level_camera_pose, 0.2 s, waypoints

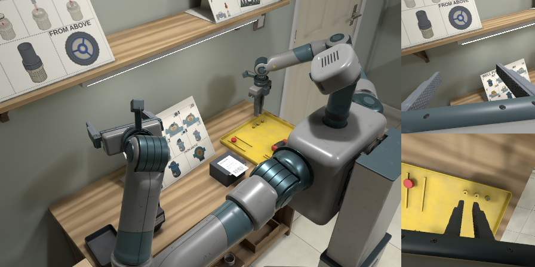R 276 1041 1524, 1 100 0, 66 0 75, 20. L -224 543 768, -44 28 85, 89 3 45, 128. Base. Camera 1939, -1 61 79, 100 1 0
R569760631501600500566500575020 L444636442456528585589503545128 B500500500

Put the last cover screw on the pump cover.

R577767641500600500543500590020
